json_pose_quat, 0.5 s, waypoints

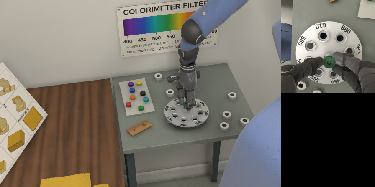R 634 -44 91, 0 0 -100, 96 -27 0, 18, tips 0 -21 176, 15 19 178, -15 20 178. Camera -438 681 1226, 69 -33 -64, -47 -88 -5
{"arm": {"position": [0.634, -0.044, 0.091], "rotation": [0.002, -0.796, -0.605, 0.000], "gripper": 0.018, "thumb": [0.000, -0.021, 0.176], "index": [0.015, 0.019, 0.178], "middle": [-0.015, 0.020, 0.178]}}

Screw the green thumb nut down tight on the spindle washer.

{"arm": {"position": [0.636, -0.042, 0.090], "rotation": [0.002, -0.970, -0.244, 0.000], "gripper": 0.001, "thumb": [0.000, -0.014, 0.173], "index": [0.015, 0.013, 0.176], "middle": [-0.015, 0.013, 0.176]}}
